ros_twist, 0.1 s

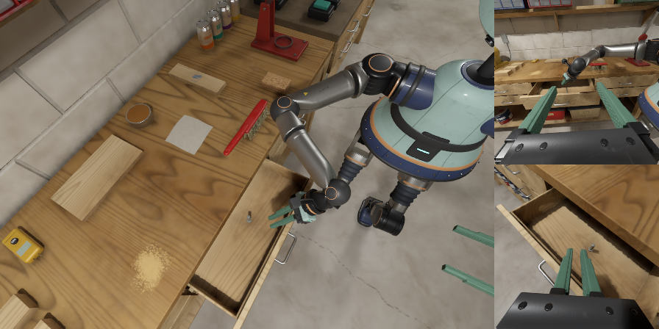R 548 -309 899, 45 -52 -73, -76 -65 -1, 14. L 467 65 1103, -4 -99 -16, -100 3 4, 80. Camera 740 -240 1664, -38 -28 -88, -50 86 -6

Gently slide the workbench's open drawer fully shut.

right_twist: {linear: {x: 0.126, y: 0.192, z: -0.004}, angular: {x: 0.02, y: 0.02, z: -0.49}}
right_gripper: {position: 0.011}
left_twist: {linear: {x: 0.000, y: 0.001, z: 0.000}, angular: {x: 0.00, y: 0.00, z: 0.00}}
left_gripper: {position: 0.080}
